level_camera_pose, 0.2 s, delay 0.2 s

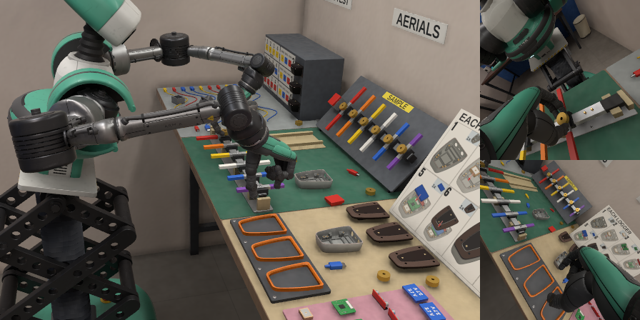R 70 498 940, 0 100 0, 75 0 66, 32, tips 15 14 125, 15 79 125, 7 44 74, -10 40 66, -21 39 59. L -21 598 1489, 0 100 -2, 91 1 41, 16, tips 15 -32 124, 23 -64 125, 5 -63 124, -10 -42 56, -22 -42 51. Base. Camera 670, 1 42 91, 100 -4 0
R517624485500600500575500566032t500500500i500500500m500500500r500500500l500500500 L495650622500600498591501541016t500500500i500500500m500500500r500500500l500500500 B500500500

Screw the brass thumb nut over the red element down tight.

Rt500501500m500500499l500500499 L495649622500600500597500476002t503471487i498516495m500511495
